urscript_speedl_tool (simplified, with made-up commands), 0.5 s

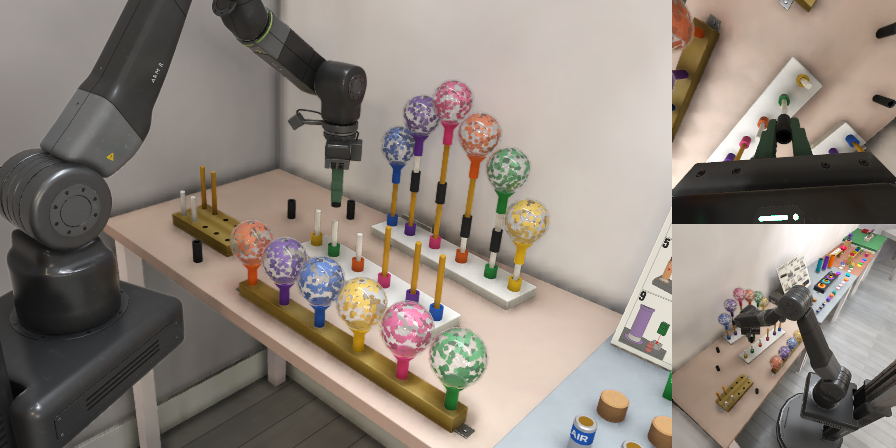R 23 498 1178, 0 100 0, 7 0 100, 17. Base. Camera 661, 2 43 90, 100 -4 0

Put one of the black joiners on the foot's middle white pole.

speedl(in_tool([0.001, 0.002, 0.066, 0.00, 0.00, 0.00]), a=5)
rq_move(255)
set_base([0.000, 0.000, 0.000])
